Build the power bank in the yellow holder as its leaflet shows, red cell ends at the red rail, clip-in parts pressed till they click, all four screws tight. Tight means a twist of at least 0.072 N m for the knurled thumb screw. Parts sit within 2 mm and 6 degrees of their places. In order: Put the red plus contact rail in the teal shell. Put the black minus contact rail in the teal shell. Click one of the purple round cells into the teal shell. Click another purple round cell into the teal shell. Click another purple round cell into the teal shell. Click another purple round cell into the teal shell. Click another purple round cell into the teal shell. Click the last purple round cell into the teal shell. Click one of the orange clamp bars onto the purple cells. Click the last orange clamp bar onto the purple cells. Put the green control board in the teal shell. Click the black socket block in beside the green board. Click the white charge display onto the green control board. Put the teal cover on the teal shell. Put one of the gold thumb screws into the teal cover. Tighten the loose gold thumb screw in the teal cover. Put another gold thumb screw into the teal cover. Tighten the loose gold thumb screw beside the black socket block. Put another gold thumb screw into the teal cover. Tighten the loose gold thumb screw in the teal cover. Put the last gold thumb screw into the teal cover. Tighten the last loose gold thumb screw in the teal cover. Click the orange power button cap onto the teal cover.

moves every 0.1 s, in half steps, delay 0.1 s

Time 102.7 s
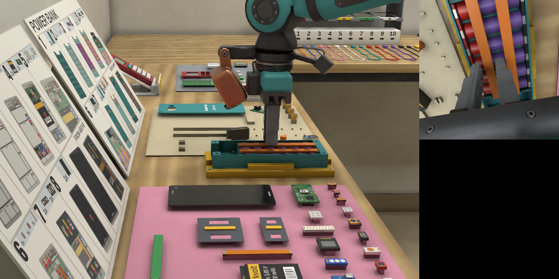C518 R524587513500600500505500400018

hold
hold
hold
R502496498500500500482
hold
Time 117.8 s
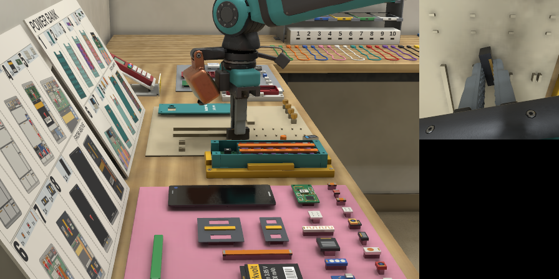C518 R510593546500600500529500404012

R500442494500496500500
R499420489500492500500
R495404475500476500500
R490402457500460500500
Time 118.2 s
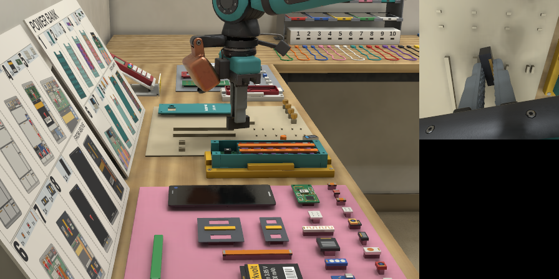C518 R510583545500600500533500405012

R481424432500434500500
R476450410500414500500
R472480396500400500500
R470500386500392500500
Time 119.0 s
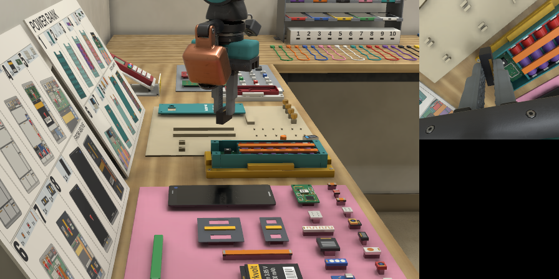C518 R501578517500600501596500473012

R483534434498436501500
R489526455500456500500
R494516474500476500500
hold
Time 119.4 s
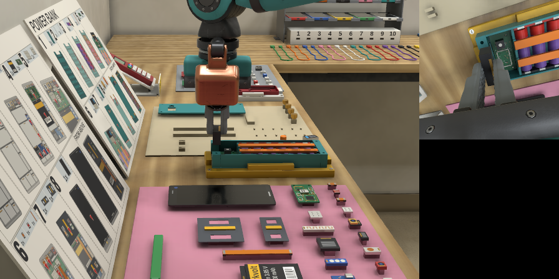C518 R499583509500600500600500502012

hold
hold
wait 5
R502498498500500502500
R502500500500500504500
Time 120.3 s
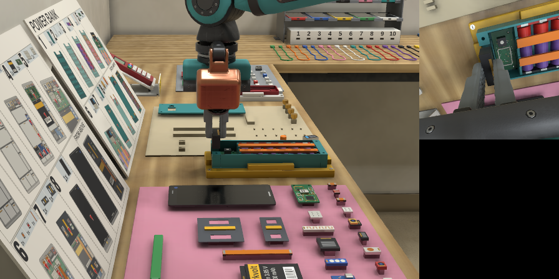C518 R499583508500600500600500504012

R502506500
R502510500500500504500
R502518498
R502522498
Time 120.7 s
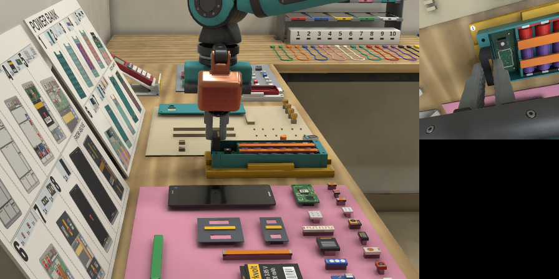C518 R499585508498600500600502504012

R500524498
R500524498
R500524498
R502524498
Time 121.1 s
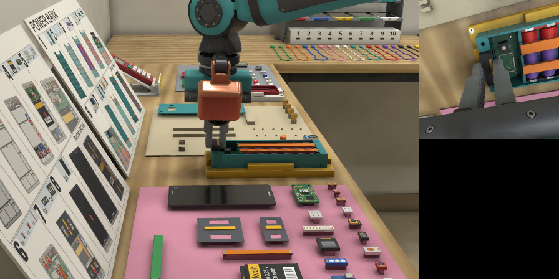C518 R499589508498600500600502504012

R502524498
R502522498
R502522498
hold
hold
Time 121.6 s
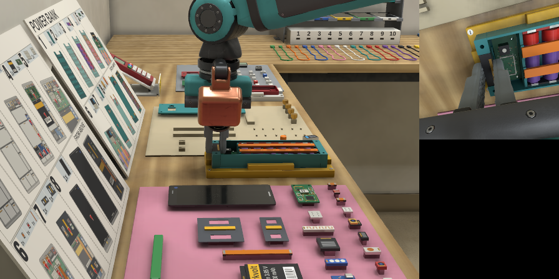C518 R499590508498600500600502504012

hold
R502514498
R502508498
R502504498
R502498498
hold
R502498498500500502510
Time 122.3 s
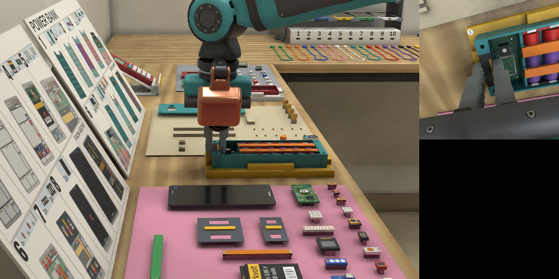C518 R499590508498600500600502504012

R502498498500500502508
hold
hold
hold
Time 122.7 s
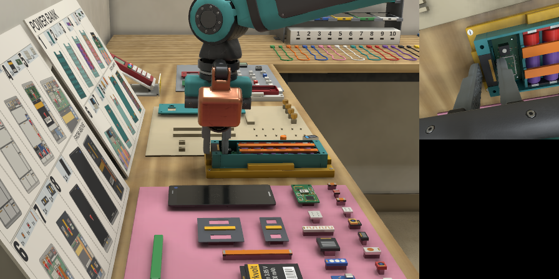C518 R499590508497600500600503504020

hold
R502484498
R504468500
R512442504500498500500
R526422513500494498516
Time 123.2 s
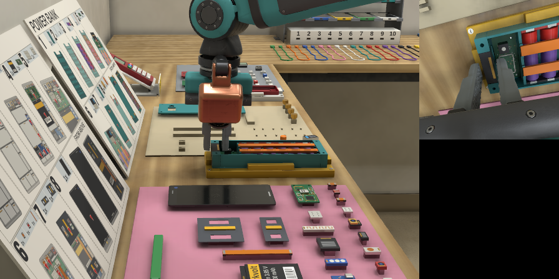C518 R499587509497600500600503504020

R549418528500490498500
R574428543500486498500
R599456558500482500500
R615484567500480498500
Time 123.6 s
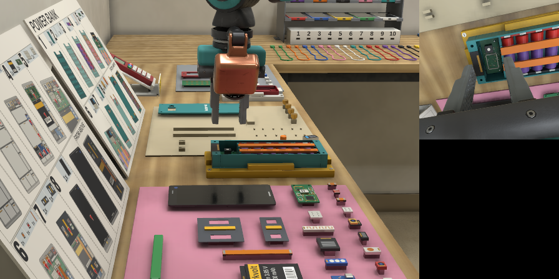C518 R508576514498600500599502510036

R624506571502478498500
R628516573502476498500
R626524573502476498500
R621532570500478498500
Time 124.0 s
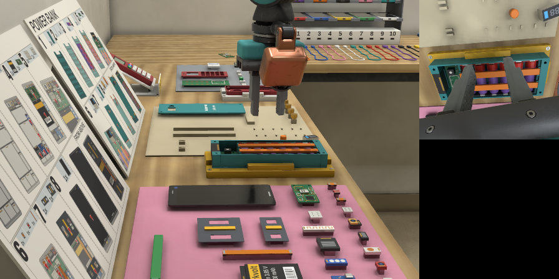C518 R527578525499600500597501522036

R607540561500482498500
R588544550500484498500
R565538535
R543528524502492499500
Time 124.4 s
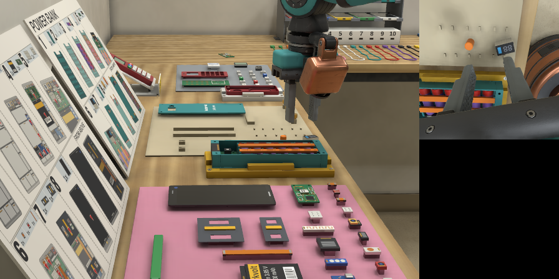C518 R542585535499600499595501532036

R525516512
hold
hold
hold
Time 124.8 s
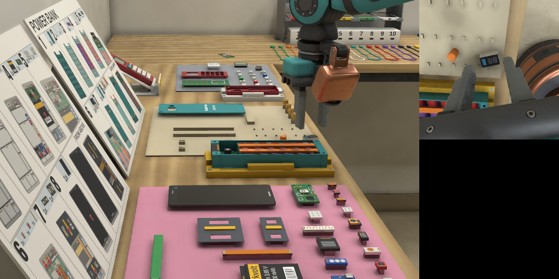C518 R544587536500600500594500533036

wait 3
R501502496
R501510496
R501520496
R501528496
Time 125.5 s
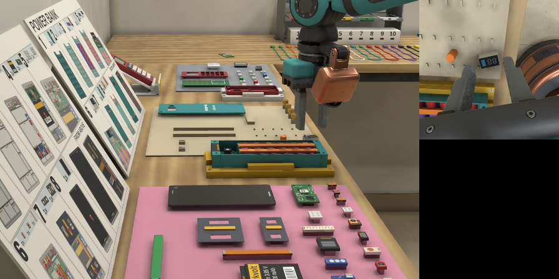C518 R544589536500600500594500533036

R503532499
R503530499
R503520499
hold
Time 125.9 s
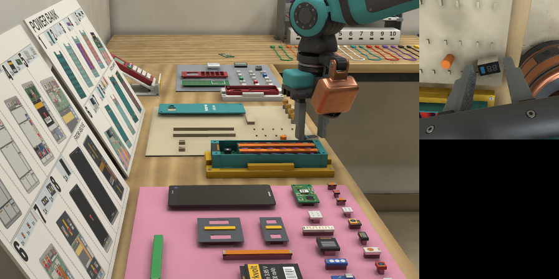C518 R544593536500600500594500533036

hold
hold
R501498498500500500464
hold
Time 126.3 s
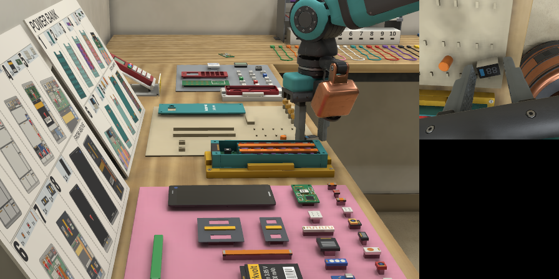C518 R544594536500600500594500533028

hold
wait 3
R501486498
R501470498
R501444498500502500500
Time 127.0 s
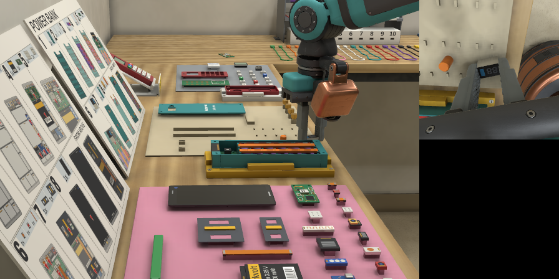C518 R544593536500600500594500533025

R498420495500506500500
R489402488500516500500
R477396480500532500500
R458412466500556500500
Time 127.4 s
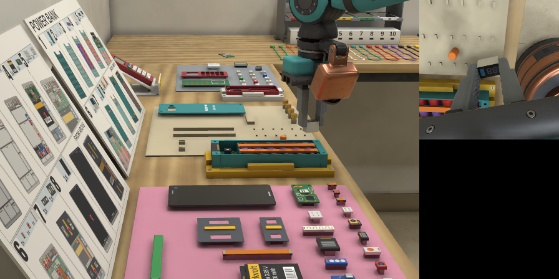C518 R543582535500600500596500529025

R442436455500578500500
R429466446500596500500
R421490439500606500500
R417504436500612502500
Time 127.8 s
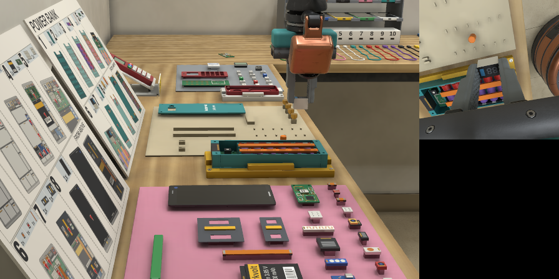C518 R535573529500600500599500489025

R416510434500614502500
R416514436499614503500
R416514436498614501500
R418518436498614501500
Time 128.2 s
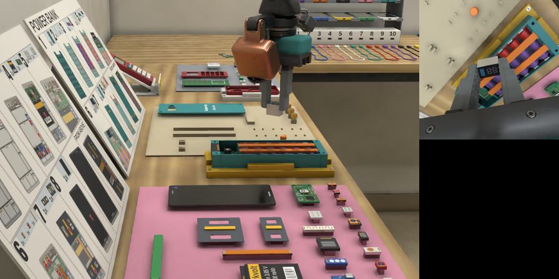C518 R522575519500600500576500435025

R421524438500610500500
R430534444500600500500
R437540451502584501500
R456538463499564502500
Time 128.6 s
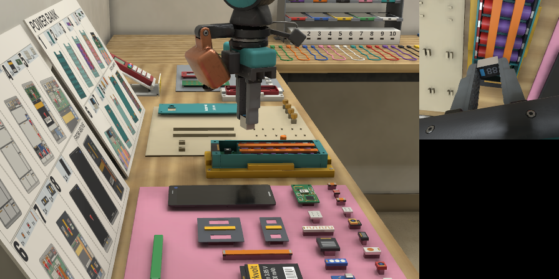C518 R510579511501600500529500404025

R469530474500544502500
R484516485500526502500
hold
R498502496
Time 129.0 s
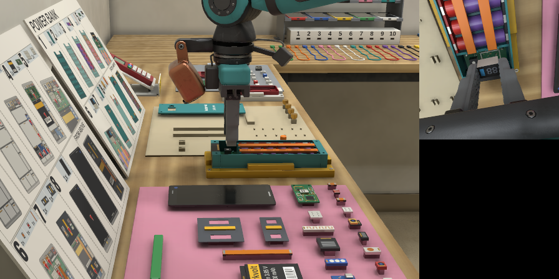C518 R505584507500600500505500400025

hold
hold
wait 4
R502500498
R502502498
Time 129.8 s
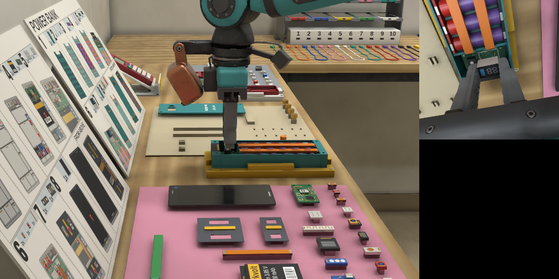C518 R504584507500600500504500400025

R502506498
R500510498
R500514498
R500518498
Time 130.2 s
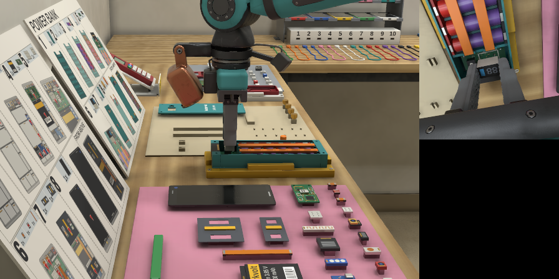C518 R504586506500600500504500400025

R502518498
R502518498
R502518498
R502520498
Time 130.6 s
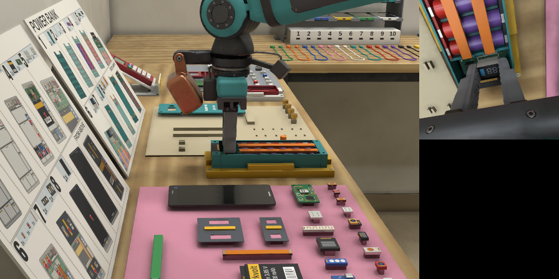C518 R504589506500600500504500400025

R502520498
R502520498
hold
hold
